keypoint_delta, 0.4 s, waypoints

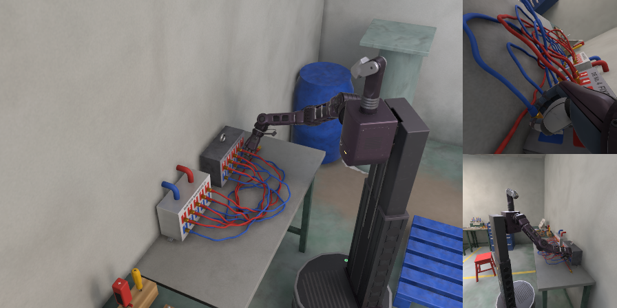R 58 1459 1829, -29 95 12, -37 0 -93, 12, tips 13 25 104, 20 49 106, 5 51 106, -8 36 47, -18 35 43. Base. Camera 1508, -2 62 78, 100 3 0

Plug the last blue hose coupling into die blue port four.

R496500503496501487505501510t503516495i498492497m500492497r501499501l501499501
